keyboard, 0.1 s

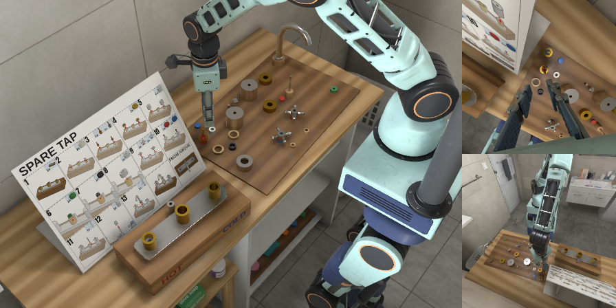R -68 987 971, 0 100 -1, -13 0 99, 35. Base. Camera 1126, -1 76 65, 100 1 0

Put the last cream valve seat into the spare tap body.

> d2 f14 w16 q2
